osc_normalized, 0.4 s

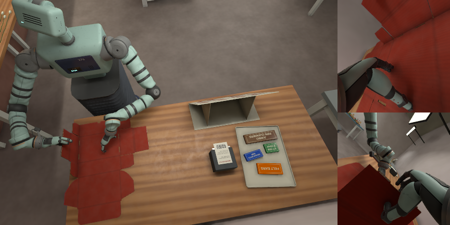R 475 -116 147, 5 46 -89, 10 88 46, 32, tips 13 9 91, 13 70 92, 5 37 62. L 468 56 14, 2 -1 -100, -73 69 -2, 81, tips 13 11 103, 18 -89 104, 3 -89 106. Base. Camera 821 407 1053, -43 3 -90, 16 99 -4

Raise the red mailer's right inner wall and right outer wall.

[-0.007, 0.327, -0.098, 0.000, 0.000, 0.000, 0.21, 0.000, 0.000, 0.000, 0.000, 0.000, 0.000, 0.000, 0.000, 0.000, 0.001, 0.003, -0.001, 0.000, 0.000, 0.000, -1.00, 0.000, 0.000, 0.000, 0.000, 0.000, 0.000, 0.000, 0.000, 0.000, 0.000, 0.000, 0.000]
